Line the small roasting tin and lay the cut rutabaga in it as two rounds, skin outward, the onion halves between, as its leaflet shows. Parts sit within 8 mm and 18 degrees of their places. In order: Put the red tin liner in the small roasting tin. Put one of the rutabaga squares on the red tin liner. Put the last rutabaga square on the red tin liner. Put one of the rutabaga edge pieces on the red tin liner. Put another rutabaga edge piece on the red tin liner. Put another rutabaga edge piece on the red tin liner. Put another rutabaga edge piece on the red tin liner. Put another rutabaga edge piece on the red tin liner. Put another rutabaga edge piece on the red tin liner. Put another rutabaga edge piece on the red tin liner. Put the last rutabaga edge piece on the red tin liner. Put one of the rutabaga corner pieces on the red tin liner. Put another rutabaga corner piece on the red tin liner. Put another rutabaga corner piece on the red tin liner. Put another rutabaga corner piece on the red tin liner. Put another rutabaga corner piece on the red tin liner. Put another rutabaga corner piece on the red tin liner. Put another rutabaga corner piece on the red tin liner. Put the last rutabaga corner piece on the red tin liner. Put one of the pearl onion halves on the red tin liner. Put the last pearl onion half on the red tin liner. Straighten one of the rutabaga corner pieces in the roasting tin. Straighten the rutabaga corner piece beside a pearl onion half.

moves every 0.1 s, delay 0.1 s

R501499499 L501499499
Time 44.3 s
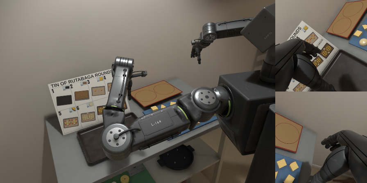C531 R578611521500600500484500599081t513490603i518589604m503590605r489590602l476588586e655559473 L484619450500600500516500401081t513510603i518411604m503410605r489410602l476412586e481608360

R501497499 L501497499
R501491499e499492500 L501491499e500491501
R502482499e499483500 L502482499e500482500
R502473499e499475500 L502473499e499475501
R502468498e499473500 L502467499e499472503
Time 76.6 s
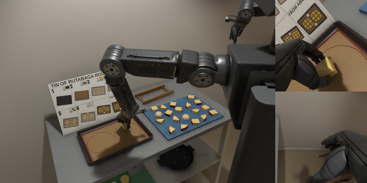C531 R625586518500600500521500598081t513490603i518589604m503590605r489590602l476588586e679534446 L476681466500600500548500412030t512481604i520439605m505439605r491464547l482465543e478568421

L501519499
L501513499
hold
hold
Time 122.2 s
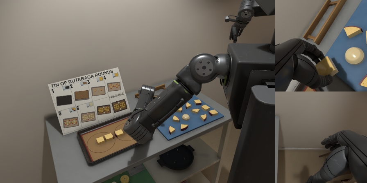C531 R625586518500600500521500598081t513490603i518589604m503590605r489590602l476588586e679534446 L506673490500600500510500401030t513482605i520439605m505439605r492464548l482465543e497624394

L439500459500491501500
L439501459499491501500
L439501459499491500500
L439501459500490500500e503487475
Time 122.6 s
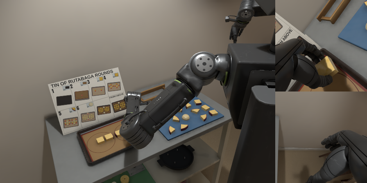C531 R625586518500600500521500598081t513490603i518589604m503590605r489590602l476588586e679534446 L486674477500600500520500402030t513482605i520439605m505439605r492464548l482465543e495617382

L439501459500490501500e508496478
L439502459500490501500e514506483
L440504459500491501500t500485496r500499499e510505488
L441507459500491501500
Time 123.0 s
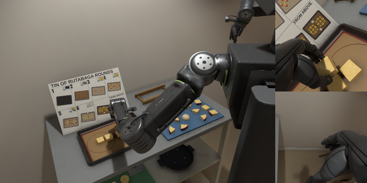C531 R625586518500600500521500598081t513490603i518589604m503590605r489590602l476588586e679534446 L465674464500600500531500405030t513482605i520439605m505439605r492464548l482465543e496614374

L441510459500491501500
L441511460500491501500
L441512460500491501500
L447511464500491501500
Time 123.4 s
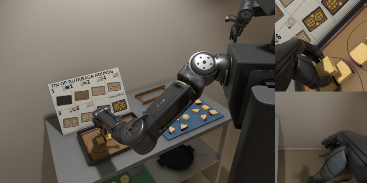C531 R625586518500600500521500598081t513490603i518589604m503590605r489590602l476588586e679534446 L446678451500600500540500408030t512482604i520439605m505439605r492464547l482465542e497614372

L456509469500493501500
L469506478500495501500
L483503487
hold
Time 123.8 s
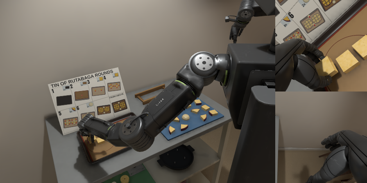C531 R625586518500600500521500598081t513490603i518589604m503590605r489590602l476588586e679534446 L431681442500600501547501412030t512482604i520439605m505439605r492464547l482465542e495614375

hold
hold
hold
L501506501499499500500
L501514501499498500500
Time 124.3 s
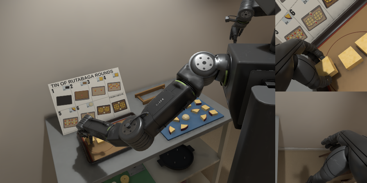C531 R625586518500600500521500598081t513490603i518589604m503590605r489590602l476588586e679534446 L430681441500600500547501412030t512482604i520439605m505439605r492464547l482465542e495614376

L501519501
L501519500t502485497
L501512500
L501506499
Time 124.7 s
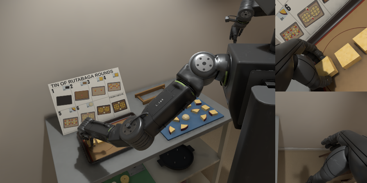C531 R625586518500600500521500598081t513490603i518589604m503590605r489590602l476588586e679534446 L430686441500600500549500413030t512482604i520439605m505439605r492464547l482465542e495616378

L501501499500500500500
hold
L501499499
hold
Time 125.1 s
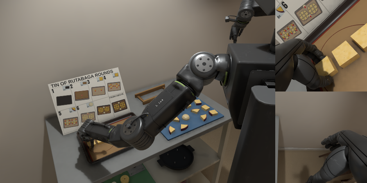C531 R625586518500600500521500598081t513490603i518589604m503590605r489590602l476588586e679534446 L430688441500600499549500413030t512482604i520439605m505439605r492464547l482465542e496617379

Lt501492498i499504499m500503499
L501498499t500499500i500500501m500501500
Lt500501500i500499500m500499500
Lt500501500i500498500m500498500
L501495499t500502500m500498500
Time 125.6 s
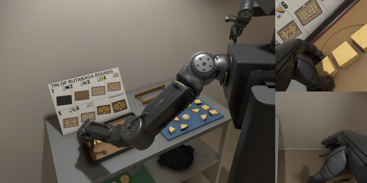C531 R625586518500600500521500598081t513490603i518589604m503590605r489590602l476588586e679534446 L431688442500600499549499413034t512484605i520438606m505438605r492464547l482465542e496617379

L501490499t500502500i500497500m500497500
L501484499t500503500i500497500m500497500
L501481499t500503500m500498500r500500501l500500501
L507478502r500503503l500502504
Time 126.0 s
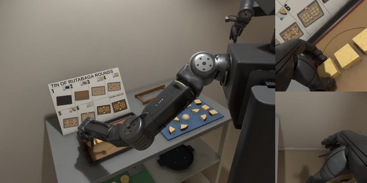C531 R625586518500600500521500598081t513490603i518589604m503590605r489590602l476588586e679534446 L431685442500600499549500413039t512486605i520435605m505434605r492464547l482465542e495616378

L517475508500501499500r500501504l500501503
L532476515500503499500r500502504l501502505e509500485
L547481522501507500500r500501505e513507486
L557487527501509500500r500501504l501501503
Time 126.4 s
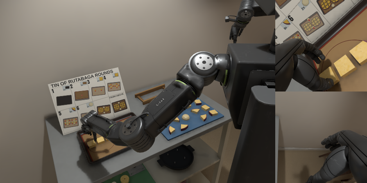C531 R625586518500600500521500598081t513490603i518589604m503590605r489590602l476588586e679534446 L437678445500600499547499412041t512488605i520434605m505434605r492466551l482467547e496613374

L562490530501511500500r500500503
L563492532501511499500l500500501
L564494532501511499500l500500501
L564496532500510499500
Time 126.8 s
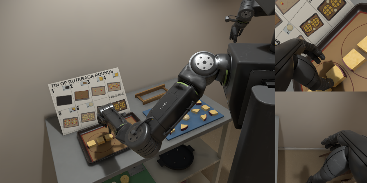C531 R625586518500600500521500598081t513490603i518589604m503590605r489590602l476588586e679534446 L454675453499600500538500408042t512488605i520434605m505434605r492466555l482467549e500616370

L564497532500510499500
L564497532500510499500
L565497532501510499500
L564498532501510499500
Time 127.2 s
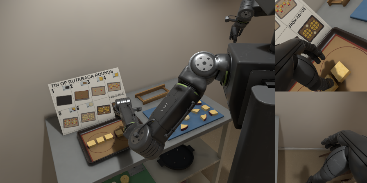C531 R625586518500600500521500598081t513490603i518589604m503590605r489590602l476588586e679534446 L474674464500600499528499404042t512488605i520434605m505434605r492466555l482467550e503620372

L564498532501510499500
L564499532500510500500e501515525
L564499532500510500500
L564500532500510500500
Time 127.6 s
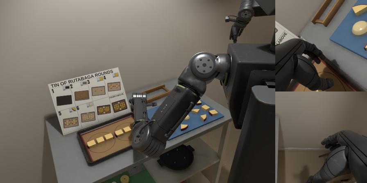C531 R625586518500600500521500598081t513490603i518589604m503590605r489590602l476588586e679534446 L495673475500600500517500401042t512488605i520434605m505434605r492466555l482467550e505626378

L564500532501510499500
L564501531501510499500
L564501531500510499500
L564502531500510500500
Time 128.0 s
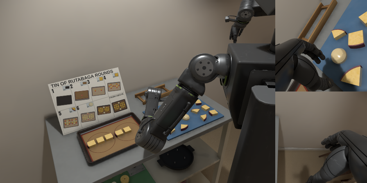C531 R625586518500600500521500598081t513490603i518589604m503590605r489590602l476588586e679534446 L519674487500600500504500400042t512488605i520434605m505434605r492466555l482467550e507632389

L563503532500510500500
L563504531501510499500
L562505531501510499500
L557504528501509499500
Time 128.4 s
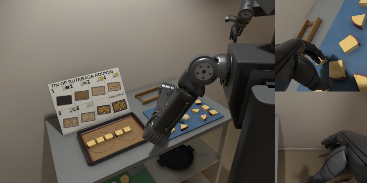C531 R625586518500600500521500598081t513490603i518589604m503590605r489590602l476588586e679534446 L539675498500600500493500400042t512488605i520434605m505434605r492466555l482467550e513639403

L548504523500508500500
L535502516
L520501508
hold
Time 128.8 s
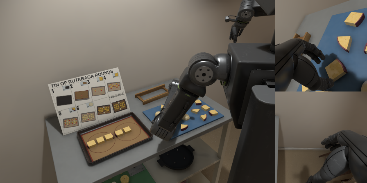C531 R625586518500600500521500598081t513490603i518589604m503590605r489590602l476588586e679534446 L553677506500600499485499401042t512488605i520434605m505434605r492466555l482467550e521642414

L502499500501501499500
hold
hold
hold
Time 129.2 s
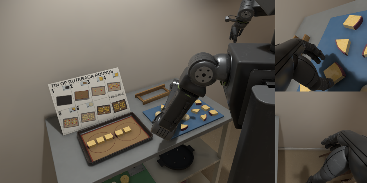C531 R625586518500600500521500598081t513490603i518589604m503590605r489590602l476588586e679534446 L555677506500600500484500401042t512488605i520434605m505434605r492466555l482467550e522643415

L501511498t500501500i500498500m500498500
L501522498
L501527498
L500524498
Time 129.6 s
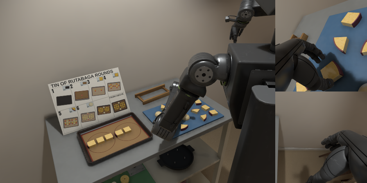C531 R625586518500600500521500598081t513490603i518589604m503590605r489590602l476588586e679534446 L555681506501600500484500401044t512489605i520432605m505432605r492466555l482467550e522643414

L500516499
hold
hold
hold
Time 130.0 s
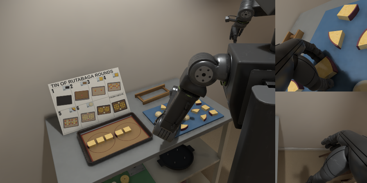C531 R625586518500600500521500598081t513490603i518589604m503590605r489590602l476588586e679534446 L555687506500600500484500401044t512489605i520432605m505432605r492466555l482467550e524644413

hold
Lt500494500i500506500m500506500
Lt500488500i500511500m500511500
Lt500494500i500507500m500506500
Lt501495499i500502499m500501499
Lt501489497i499502499m500503498r500500498l500500498
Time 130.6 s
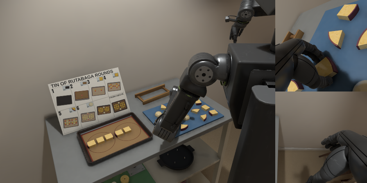C531 R625586518500600500521500598081t513490603i518589604m503590605r489590602l476588586e679534446 L555687506500600500484500401033t512484605i520438606m505438606r492466555l482467550e524644413

Lt502484496i499505499m500505498
Lt501486497i499506499r500500497l501500498
Li499509498m500508498l501499498
L500496498r500500498
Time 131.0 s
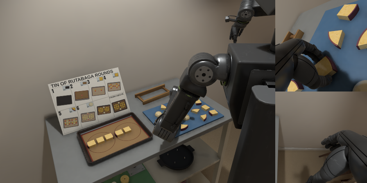C531 R625586518500600500521500598081t513490603i518589604m503590605r489590602l476588586e679534446 L555687506500600500484500401031t513481604i520437605m505437605r492466553l482467548e524644413

L500490499r500500498l500500498
L500484499t501486497i500507499r500500498l500500498
L501481499
L496480496500499501500r500500498l500500498
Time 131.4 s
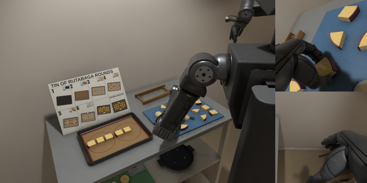C531 R625586518500600500521500598081t513490603i518589604m503590605r489590602l476588586e679534446 L555684506500600500484500401031t513482604i520438605m505438605r492466551l483467546e523643414

L486479491500498501500
L471480484500494501500
L458482477500488500500r499499499l500499499
L448486472499484500500
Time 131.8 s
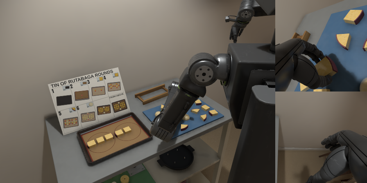C531 R625586518500600500521500598081t513490603i518589604m503590605r489590602l476588586e679534446 L551678504500600500487500401031t513482604i520438605m506438605r492466549l482467544e520642412

L443489470499482500500
L441493469500483501500
L440496469500483501500r500499499l500499499
L440498468500483501500
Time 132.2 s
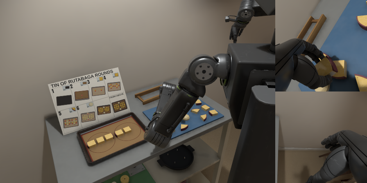C531 R625586518500600500521500598081t513490603i518589604m503590605r489590602l476588586e679534446 L534674495500600500505500400031t513482604i520438605m506438605r491465548l482466543e514639400

L440499468500483501500
L439502468499483501500
L439504468500483501500
L441509468500483500500
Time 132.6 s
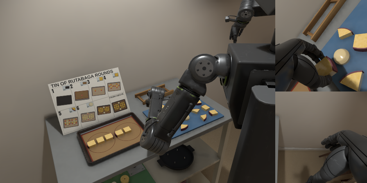C531 R625586518500600500521500598081t513490603i518589604m503590605r489590602l476588586e679534446 L516674486500600500521500402031t513482604i520438605m506438605r491465547l482465542e511635388

L443514469500484501500
L449517472500485501500
L458517477499488501500
L471513483500491501500
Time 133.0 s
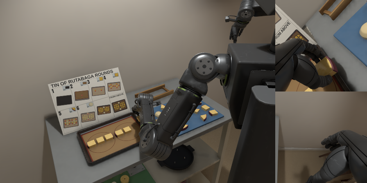C531 R625586518500600500521500598081t513490603i518589604m503590605r489590602l476588586e679534446 L497677477500600500539500408031t513482604i520438605m506438605r491465547l482465542e511632379

L484507490
L494503495
hold
hold
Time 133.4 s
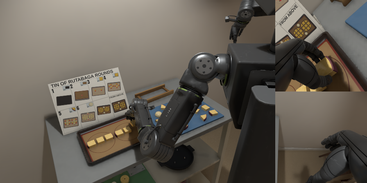C531 R625586518500600500521500598081t513490603i518589604m503590605r489590602l476588586e679534446 L487681472500600500548500412031t513482604i520438605m506438605r491465547l482465542e512631377

hold
L501507500500501500500
L502514500
L502519500
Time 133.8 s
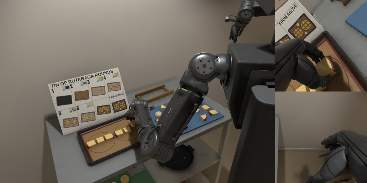C531 R625586518500600500521500598081t513490603i518589604m503590605r489590602l476588586e679534446 L487682472500600500547500412031t513482604i520438605m506438605r491465547l482465542e512631377

L502518499
L501512499
L501506499
hold
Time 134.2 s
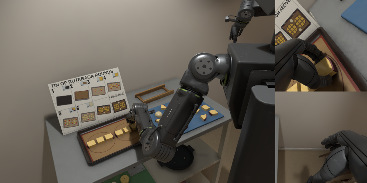C531 R625586518500600500521500598081t513490603i518589604m503590605r489590602l476588586e679534446 L487688472500600500547500412031t513482604i520438605m506438605r491465547l482465542e513633378

hold
hold
Lt500490498i499505499m500505499r500499500
L500498499t500496500i500502500m500502500r500499500
Lt500501500i500499500m500499500r500501500
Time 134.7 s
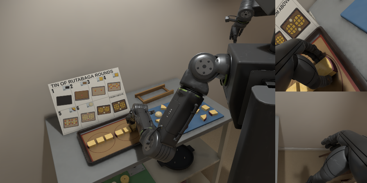C531 R625586518500600500521500598081t513490603i518589604m503590605r489590602l476588586e679534446 L487688472500600500547500412031t512482604i520438605m506438605r492465547l482465542e514633378

L500497499t500501500m500499500r500501500
L501493499t500501500i500498500m500498500
L501487499t500502500i500497500m500498500
L501483499t500503500i500497500m500497500
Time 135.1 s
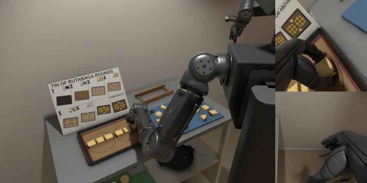C531 R625586518500600500521500598081t513490603i518589604m503590605r489590602l476588586e679534446 L487688472500600500547500412035t512484604i520437605m506436605r492465547l482465542e513633378

L503480500500501500500i500498500
L511477504500503500500m500499500r500502502l500501502
L522475510500507500500r500501505l501503503
L531479514500513500500t501501500l500501504
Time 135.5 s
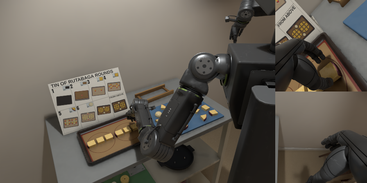C531 R625586518500600500521500598081t513490603i518589604m503590605r489590602l476588586e679534446 L489681473500600500545500411040t512487604i520434605m506434605r492466548l482466543e512632378

L536484517500518499500r500500503l500501503
L538490518500522499500r500500502l500500502
L538493518500523499500r500500502
L539494518500524500500l500500501
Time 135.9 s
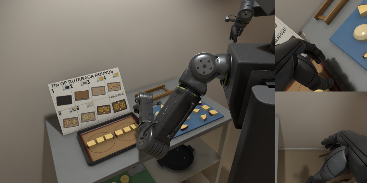C531 R625586518500600500521500598081t513490603i518589604m503590605r489590602l476588586e679534446 L500676479500600499527500404041t513487604i520434605m506434605r492466553l482467547e508630381

L541494519501524500500r500500502l500500501
L543495520501525499500l500500501
L544496521500525499500r500500502l501500501
L544497521500524499500r500500501l501500501
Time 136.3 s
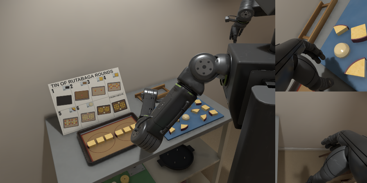C531 R625586518500600500521500598081t513490603i518589604m503590605r489590602l476588586e679534446 L514674485500600500500500400041t513487604i520434605m506434605r492466555l482467548e503629387

L544497521500524500500l500500501
L544497521501524499500l500500501
L545498521500524499500l500500501
L545498522500524499500
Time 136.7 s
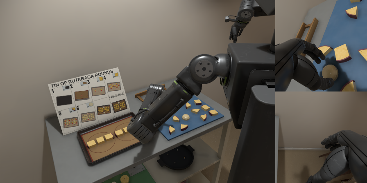C531 R625586518500600500521500598081t513490603i518589604m503590605r489590602l476588586e679534446 L528674493500600500473499404041t513487604i520434605m506434605r492466555l482467549e499628398

L545499522500524499500
L545499522501525499500
L545499521501525499500
L545499522501524500500
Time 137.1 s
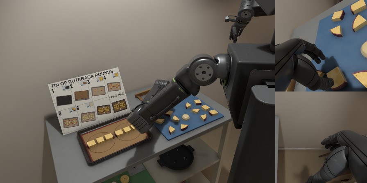C531 R625586518500600500521500598081t513490603i518589604m503590605r489590602l476588586e679534446 L543674500500600499447499415041t513487604i520434605m506434605r492466555l482467550e499628412

L546500522500524500500
L546500522500524500500
L546500522500524499500
L545501522501524499500
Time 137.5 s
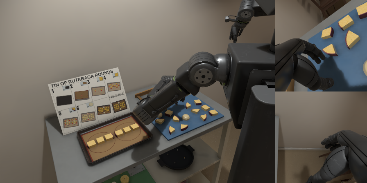C531 R625586518500600500521500598081t513490603i518589604m503590605r489590602l476588586e679534446 L557674507499600499426499432041t513487604i520434605m506434605r492466555l482467550e504629426

L546502522501524499500
L546502521501524499500
L546503521501524500500
L545503521500524500500
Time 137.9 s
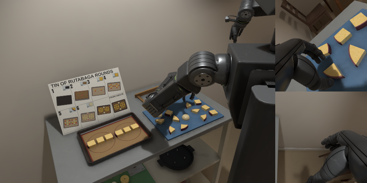C531 R625586518500600500521500598081t513490603i518589604m503590605r489590602l476588586e679534446 L572675515500600499411500455041t513487604i520434605m506434605r492466555l482467550e514630440

L544504520500523500500
L538503518501520500500
L531502514501516500500
L519500508501511500500
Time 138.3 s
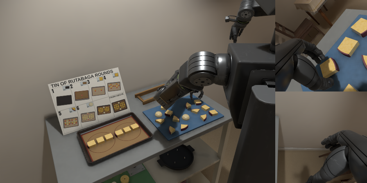C531 R625586518500600500521500598081t513490603i518589604m503590605r489590602l476588586e679534446 L586677522500600499402500479041t513487604i520434605m506434605r492466555l482467550e528629453

L510499503
hold
hold
hold
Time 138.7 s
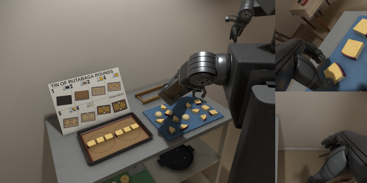C531 R625586518500600500521500598081t513490603i518589604m503590605r489590602l476588586e679534446 L589677524500600500401500486041t513487604i520434605m506434605r492466555l482467550e534627457

hold
L501510499500499500500t500502500i500498500m500498500
L501520498
L500526498
L500524498501499500500
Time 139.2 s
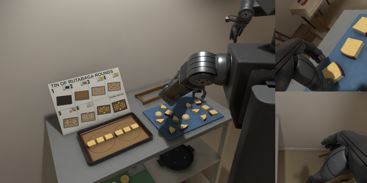C531 R625586518500600500521500598081t513490603i518589604m503590605r489590602l476588586e679534446 L589679524500600500401500486042t513488604i520433605m506433605r492466555l482467550e535628457

L500516498
hold
L500502499
hold
